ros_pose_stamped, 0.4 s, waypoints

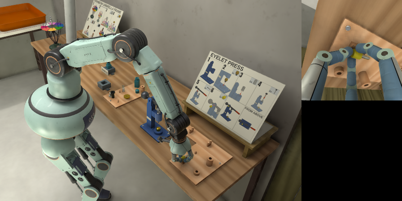R 542 -133 760, 13 16 -98, 65 73 21, 11, tips 0 -6 146, 16 8 147, -14 8 147. Camera 536 -975 1689, -13 80 -59, 98 17 1
pose: {position: {x: 0.5423, y: -0.1333, z: 0.7600}, orientation: {x: 0.354, y: 0.930, z: 0.099, w: 0.031}}
gripper: {position: 0.0108}
thumb: {thumb_x: 0.0000, thumb_y: -0.0062, thumb_z: 0.1457}
index: {index_x: 0.0157, index_y: 0.0082, index_z: 0.1467}
middle: {middle_x: -0.0143, middle_y: 0.0077, middle_z: 0.1468}

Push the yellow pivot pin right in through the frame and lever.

pose: {position: {x: 0.5427, y: -0.1336, z: 0.7812}, orientation: {x: 0.354, y: 0.930, z: 0.099, w: 0.031}}
gripper: {position: 0.0000}
thumb: {thumb_x: 0.0000, thumb_y: -0.0052, thumb_z: 0.1450}
index: {index_x: 0.0110, index_y: 0.0066, index_z: 0.1450}
middle: {middle_x: -0.0098, middle_y: 0.0060, middle_z: 0.1451}
